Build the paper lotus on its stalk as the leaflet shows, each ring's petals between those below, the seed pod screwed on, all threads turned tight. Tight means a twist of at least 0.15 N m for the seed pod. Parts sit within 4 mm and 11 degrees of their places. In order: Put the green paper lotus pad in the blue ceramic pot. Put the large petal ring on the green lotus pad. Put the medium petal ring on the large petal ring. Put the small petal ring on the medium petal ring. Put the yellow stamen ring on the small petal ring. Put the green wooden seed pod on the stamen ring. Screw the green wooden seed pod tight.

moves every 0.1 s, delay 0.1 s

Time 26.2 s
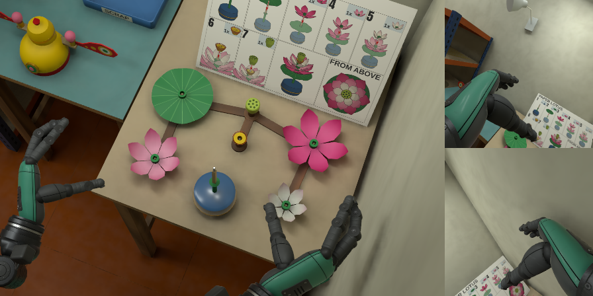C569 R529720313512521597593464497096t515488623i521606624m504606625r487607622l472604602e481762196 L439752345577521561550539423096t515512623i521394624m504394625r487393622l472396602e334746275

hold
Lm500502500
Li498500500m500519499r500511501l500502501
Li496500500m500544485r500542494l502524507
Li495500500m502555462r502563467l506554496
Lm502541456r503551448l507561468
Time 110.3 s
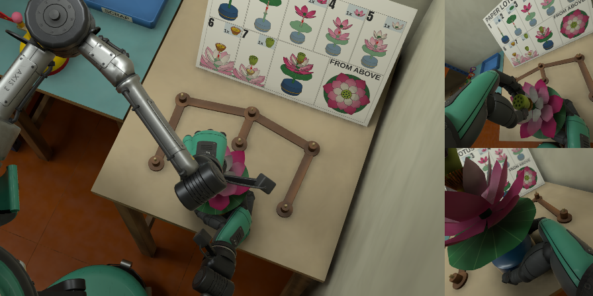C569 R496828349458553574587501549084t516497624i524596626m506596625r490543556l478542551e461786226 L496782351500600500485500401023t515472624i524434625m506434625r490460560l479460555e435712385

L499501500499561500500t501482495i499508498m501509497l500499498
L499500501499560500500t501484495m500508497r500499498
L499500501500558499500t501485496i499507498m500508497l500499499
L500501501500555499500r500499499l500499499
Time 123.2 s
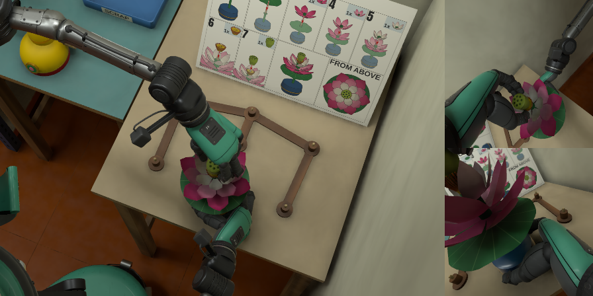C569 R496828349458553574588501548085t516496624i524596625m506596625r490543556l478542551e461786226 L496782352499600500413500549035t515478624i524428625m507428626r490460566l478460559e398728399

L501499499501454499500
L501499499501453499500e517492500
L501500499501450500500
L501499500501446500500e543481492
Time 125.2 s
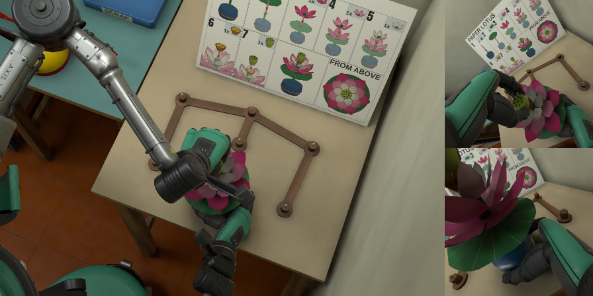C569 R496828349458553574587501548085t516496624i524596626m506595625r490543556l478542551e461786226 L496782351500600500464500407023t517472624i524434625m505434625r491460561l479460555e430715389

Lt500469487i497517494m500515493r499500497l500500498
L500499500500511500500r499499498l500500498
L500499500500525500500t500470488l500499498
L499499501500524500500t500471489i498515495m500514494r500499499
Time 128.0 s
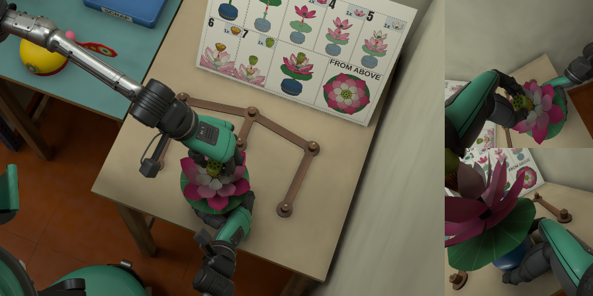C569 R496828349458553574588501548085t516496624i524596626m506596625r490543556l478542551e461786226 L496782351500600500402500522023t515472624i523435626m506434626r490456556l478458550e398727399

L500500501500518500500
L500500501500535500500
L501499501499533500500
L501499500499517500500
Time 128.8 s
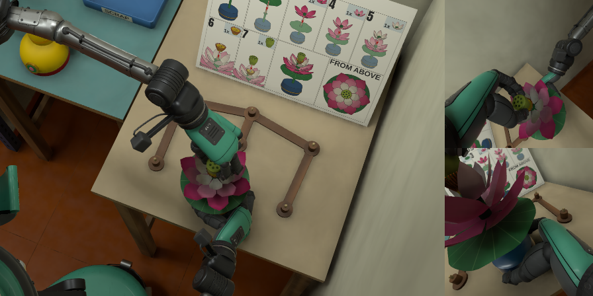C569 R496828349458553574588501548085t516496624i524596625m506596625r490543556l478542551e461786226 L496782351500600499418500557023t515472624i523435626m506434626r490456556l478458550e400727399

L500500501500535500500
L501499500500531500500
L501499500500516500500t498475491i498514495m500512495
hold
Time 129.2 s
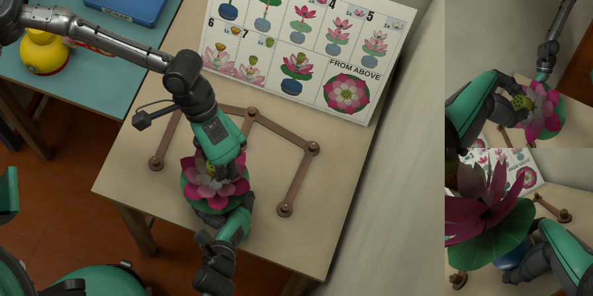C569 R496828349458553574588501548085t516496624i524596625m506596625r490543556l478542551e461786226 L496782352500600500444500583023t516472624i523435626m506434626r490456556l478458550e405725398

hold
L500500500500520500500
L500500500500536500500t498474490m500513494e528493496
Rt496522501i499487502 L501499500499529500500
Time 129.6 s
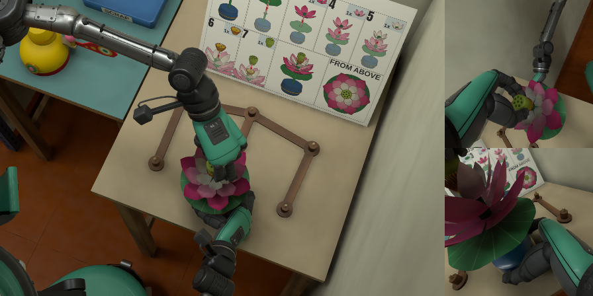C569 R496828349459553574588501548085t516497624i524596625m506596625r490543556l478542551e461786226 L496782352500600500453500588023t516472624i523434625m506434625r490456556l478458550e407725398

L501499500t498473490i498515495
Lt498472490
L500499500500501500500i498516495
hold
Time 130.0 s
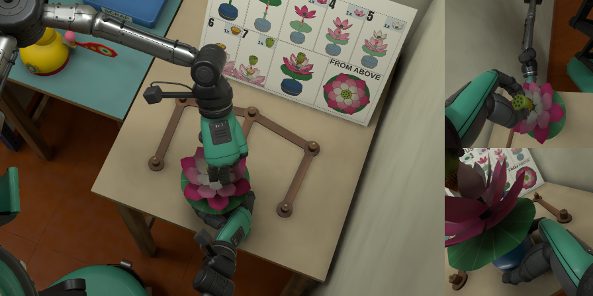C569 R496828349459553574588501548085t516496624i525596626m507596625r490543556l478542551e461786226 L496782352500600499476501597023t516472624i524434625m506434625r490456556l478458550e413724397

hold
L500500500500520500500
L500499501500537500500
L501499500500530500500t497473490i498515495
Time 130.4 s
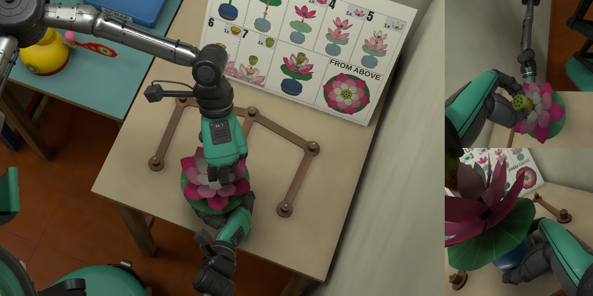C569 R496828349459553574588501548085t516497624i525596626m506596625r490543556l478542551e461786226 L496782352500600500486500599023t516472624i524435625m506434625r490456556l478458550e416724396

L501499500500512500500
L500499500
Lt497474491m500513495
L500499500500504500500
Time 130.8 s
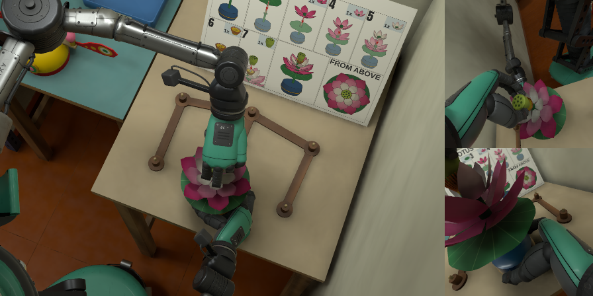C569 R496828349459553574588501548085t516496624i525596626m506596626r490543556l478542551e461786226 L496782352500600500512500599023t515472624i525435625m506434625r490456556l478458550e423723394

L501500500500522500500e521495491
L501500500500538500500
L501499500500530500500
L500499500500513500500
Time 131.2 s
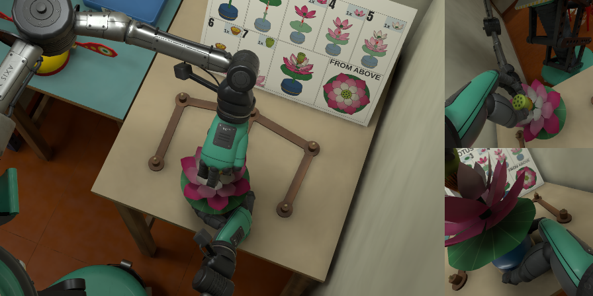C569 R496828349459553574588501548085t516496624i524596626m506596626r490543556l478542551e461786226 L496782352501600499538500592023t516472624i525435625m506434625r490456556l478458550e429722391

hold
L500499500t497475491i497514495
L500500500500504500500
L500500500500521500500
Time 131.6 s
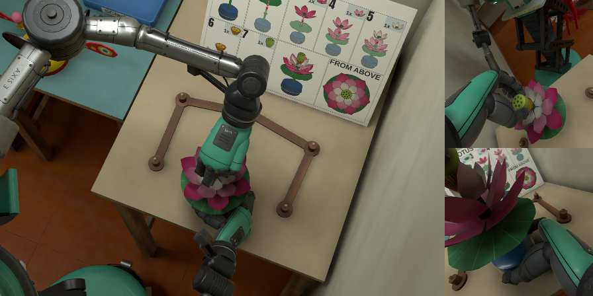C569 R496828349459552575588501548085t516496624i525596626m506596626r490543556l478542551e461786226 L496782352501600499548500588023t516472624i524435625m506434626r490456556l478458550e432722389

L501500500500535500500e525496484
L501500499501528501500t495473490i498516495
L500499500501512501500
L499499501500503500500t489472489i498518494
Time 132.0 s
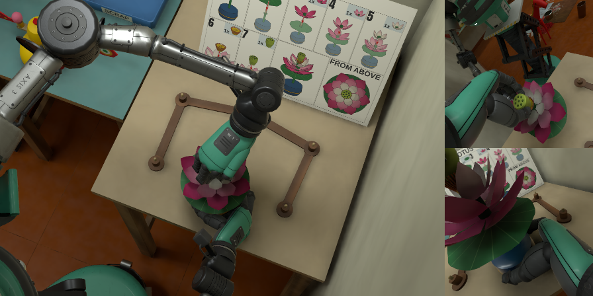C569 R496828349459552575588501548085t517496624i525596626m506595626r490543556l478542551e460786226 L497782351501600500574500567022t522472624i523433625m505436625r490456556l478458550e439721385

hold
Rt496527500i499485500m500487499 Lt496480494i498513496m500508497
Rt496531500i499483501m500485499 Lt496493498i500505499m500503499
R499501499t497524501i499487501m500489500 L500499501t500501500i500499500m500499500
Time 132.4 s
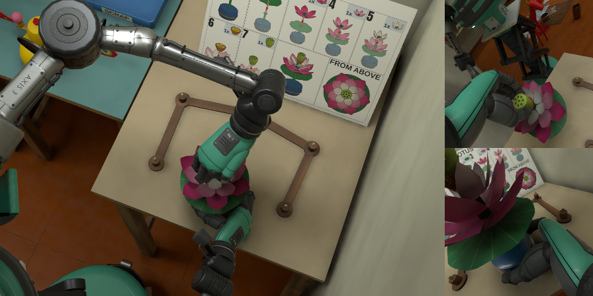C569 R496828349459552575588500548084t517496624i525595626m506595625r490543556l478542551e460786226 L496782351501600500575500566022t522472624i523433626m505436625r490456556l478458550e439721385

R499500499t499508501i499496501m500496500 L500498501t499501500i500499500
Rt500499500i500501500m500501500 Lt499502500i500498500m500498500
R499499499t500498500i500501500m500501500 L500498500t499502500i500498500m500498500
R500498498t500498500i500501501m500501500 L500496500t499505500i500495500m500494500r500501501l500501501
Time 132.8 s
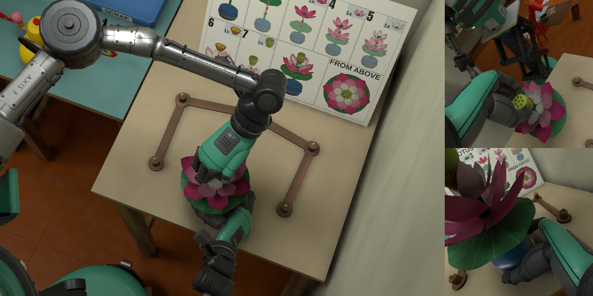C569 R496828349459553574588501548087t517496624i525597626m506597625r490543556l478542551e461786226 L497782351501600500576500565027t522474624i523431626m505433626r490456556l478458550e439721385

R505498489t500498500i500502501m500502500 L500488500t496510500i500491500m501488499r500501502l500501503
R512498478t500495499i499501500m500506500r500499501l500499501 L500480500500499500500t495510500i500492500m501488499r500502506l501502506
R520496467t499496500i499505499m500507500r500499502l501497503 L500472499t495507500m501493500r500501504l500500504
R524491461i499504499m500505500r500498506l500499504 L500467499500499501500r500502506l500501502
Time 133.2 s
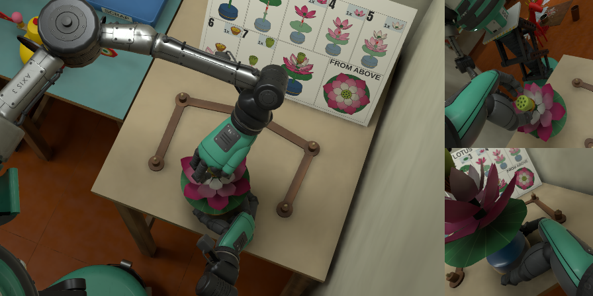C569 R499828343459553574587501548095t517491624i524599626m507602626r490542556l478541551e463785219 L497776352501600499575500566048t518484624i524422626m506421625r490458560l478460555e438719385

R524483460m500501500r500499504l501499503 L501461499t498501500r500501505l500500502e499486497
R521478463t499500500l501500505 L500459499e499485497
R516479471r500498503 L500464500e499487497
R511484480r500498503l500500504 L500473500500500500500r500500501l500500502e500490497
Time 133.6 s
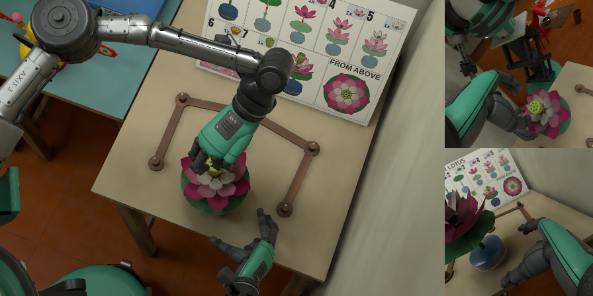C569 R508822329459553574588501548096t516490624i524604625m507605626r490541561l479539555e465782209 L497762351500600499575500566050t516486624i524421626m506420626r490460565l478460557e438715384

R505492490i500501500r500499503 L500486501
R502497496r500500502
R500499500 Ll501500501
Rr500501501 Ll501501501
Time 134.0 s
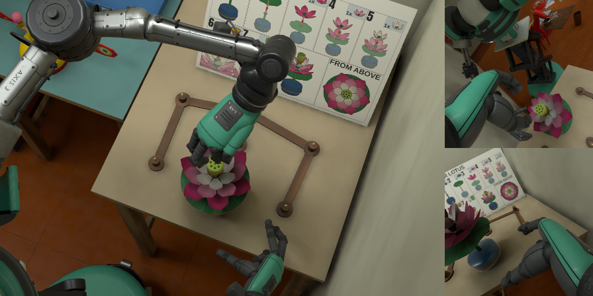C569 R510818323459553574587501548096t515489623i524603625m507604626r490539564l478539559e466781204 L497755351500600499575500566050t515486624i524421626m506420626r490460566l478460559e438712383

Rr500501501
Rr500501501
hold
hold
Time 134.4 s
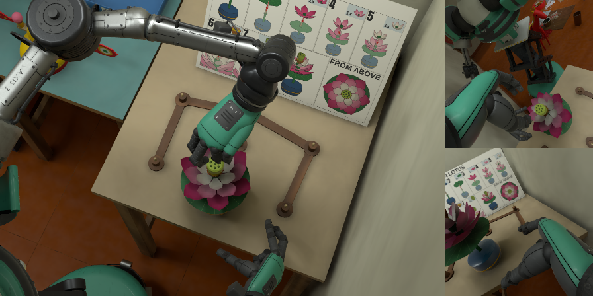C569 R510818323458553574587501549096t515489623i524603625m507604626r490540566l478539559e466781204 L497755351500600499575500566050t515486624i524421626m506420626r490460566l479461560e438712383

hold
hold
hold
hold
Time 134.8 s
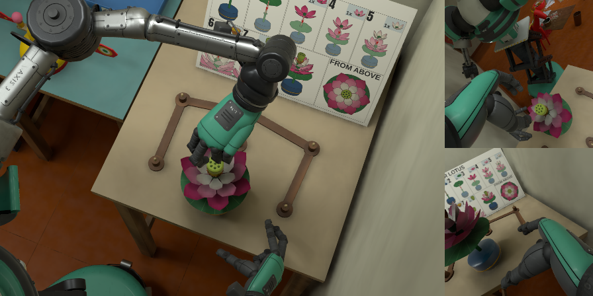C569 R510818323458553574587501549096t515489623i524603625m507604626r490540566l478539559e466781204 L497755351500600499575500566050t515486624i524421626m506420626r490460566l479461560e438712383

done
